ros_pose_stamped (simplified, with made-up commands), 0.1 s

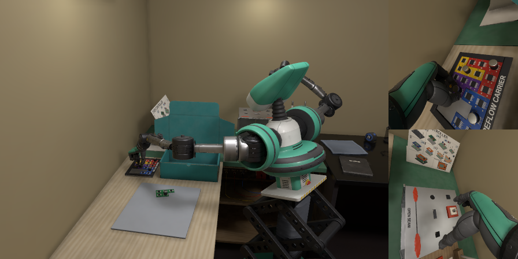R 401 -356 357, 0 0 -100, 100 0 0, 96, tips 15 -12 123, 21 106 124, 4 106 125, -13 107 122, -28 104 102. L 748 314 32, 1 -4 -100, -100 2 -1, 7, tips 15 -30 125, 16 -59 126, 7 -45 66, -10 -42 58, -21 -41 53. Base. Camera -586 1263 828, 65 -68 -34, -72 -70 1
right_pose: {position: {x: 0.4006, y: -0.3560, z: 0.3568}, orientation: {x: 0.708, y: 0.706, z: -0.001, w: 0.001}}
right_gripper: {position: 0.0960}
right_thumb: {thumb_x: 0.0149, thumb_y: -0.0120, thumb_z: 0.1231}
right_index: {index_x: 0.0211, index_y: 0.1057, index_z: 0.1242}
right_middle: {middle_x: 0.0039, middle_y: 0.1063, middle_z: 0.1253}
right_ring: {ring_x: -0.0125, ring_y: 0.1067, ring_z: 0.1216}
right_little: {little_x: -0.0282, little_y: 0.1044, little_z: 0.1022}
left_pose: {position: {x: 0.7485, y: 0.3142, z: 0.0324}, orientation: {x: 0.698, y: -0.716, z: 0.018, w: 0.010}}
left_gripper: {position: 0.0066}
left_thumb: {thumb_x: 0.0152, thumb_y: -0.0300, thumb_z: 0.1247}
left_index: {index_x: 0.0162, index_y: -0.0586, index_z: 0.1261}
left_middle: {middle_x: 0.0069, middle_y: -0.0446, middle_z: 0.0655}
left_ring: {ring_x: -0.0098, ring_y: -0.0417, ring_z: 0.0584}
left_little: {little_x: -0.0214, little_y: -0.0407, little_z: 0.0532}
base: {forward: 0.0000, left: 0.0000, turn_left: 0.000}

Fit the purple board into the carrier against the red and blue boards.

right_pose: {position: {x: 0.4007, y: -0.3559, z: 0.3566}, orientation: {x: 0.708, y: 0.707, z: -0.001, w: 0.001}}
left_pose: {position: {x: 0.7490, y: 0.3146, z: 0.0321}, orientation: {x: 0.698, y: -0.716, z: 0.018, w: 0.011}}
left_gripper: {position: 0.0077}
left_thumb: {thumb_x: 0.0152, thumb_y: -0.0289, thumb_z: 0.1247}
left_index: {index_x: 0.0159, index_y: -0.0599, index_z: 0.1262}
left_middle: {middle_x: 0.0069, middle_y: -0.0446, middle_z: 0.0657}
left_ring: {ring_x: -0.0099, ring_y: -0.0421, ring_z: 0.0580}
left_little: {little_x: -0.0210, little_y: -0.0408, little_z: 0.0534}
base: {forward: 0.0000, left: 0.0000, turn_left: -0.001}
